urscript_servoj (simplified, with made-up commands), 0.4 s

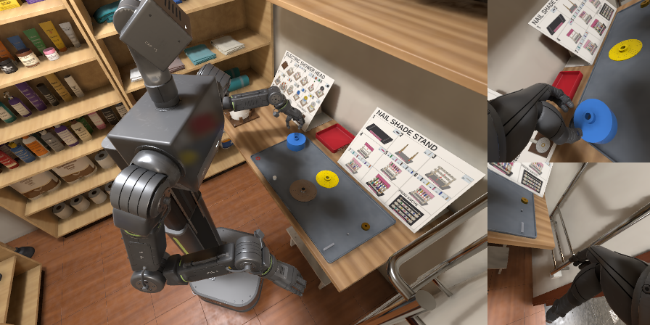R joints -17 18 -9 131 3 -75 19, 381 -199 138, 0 0 -100, 100 0 0, 81, tips 13 -10 103, 18 89 104, 3 90 105, -11 90 102, -24 88 86. L joints -34 30 39 108 50 -57 -13, 306 510 121, -1 0 -100, -98 -18 1, 37, tips 12 -15 104, 20 -64 105, 5 -65 105, -8 -34 55, -18 -33 50. Torso joints 930. Base. Camera 399 -407 925, -26 60 -75, 96 27 -11
right: servoj([-0.2908, 0.3132, -0.1597, 2.2782, 0.0537, -1.3057, 0.3322])
right: rq_move(0)
right: set_thumb([0.013, -0.010, 0.103])
right: set_index([0.018, 0.089, 0.104])
right: set_middle([0.003, 0.090, 0.105])
right: set_ring([-0.011, 0.090, 0.102])
right: set_little([-0.024, 0.088, 0.086])
left: servoj([-0.6009, 0.5268, 0.6749, 1.8866, 0.8698, -0.9942, -0.2182])
left: rq_move(137)
left: set_thumb([0.012, -0.015, 0.104])
left: set_index([0.020, -0.064, 0.105])
left: set_middle([0.005, -0.065, 0.105])
left: set_ring([-0.008, -0.034, 0.055])
left: set_little([-0.018, -0.033, 0.050])
set_torso([0.930])
set_base([0.000, 0.000, 0.0000])

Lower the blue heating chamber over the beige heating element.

left: servoj([-0.5647, 0.5305, 0.6162, 1.8489, 0.8672, -0.9555, -0.2557])
left: rq_move(138)
left: set_thumb([0.012, -0.014, 0.104])
left: set_ring([-0.009, -0.034, 0.055])
set_base([0.000, 0.000, 0.0001])
